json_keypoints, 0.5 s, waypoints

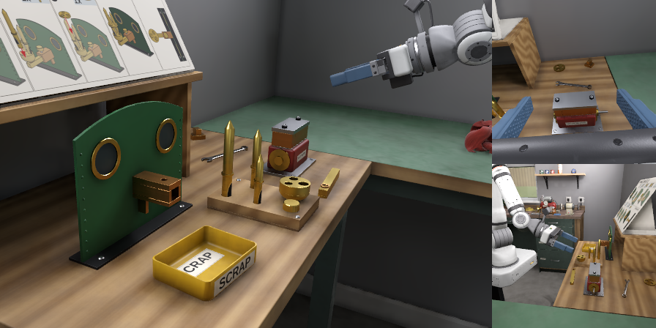R 533 -97 1021, 91 16 -39, 17 -99 0, 110. Camera 206 720 1132, 52 -79 -33, -82 -57 6
{"arm": {"points": [424.3, -115.7, 1066.8, 522.3, -32.8, 1020.4, 544.5, -160.9, 1020.7]}}

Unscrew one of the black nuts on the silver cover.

{"arm": {"points": [454.3, -117.2, 1074.4, 544.9, -55.1, 1008.4, 562.9, -143.2, 1011.5]}}
